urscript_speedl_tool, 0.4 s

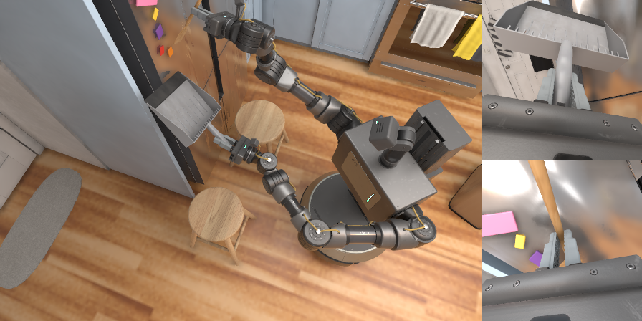R -181 819 897, -81 0 58, 50 51 70, 10. L -141 1170 617, -88 -19 44, 33 42 84, 22. Camera 2205, -4 91 41, 100 5 0

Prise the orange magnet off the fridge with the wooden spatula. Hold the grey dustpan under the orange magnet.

speedl(in_tool([-0.009, -0.014, 0.046, -0.03, 0.00, 0.04]), a=5) # right
rq_move(255) # right
speedl(in_tool([0.002, 0.002, 0.022, 0.00, 0.00, 0.00]), a=5) # left
rq_move(254) # left
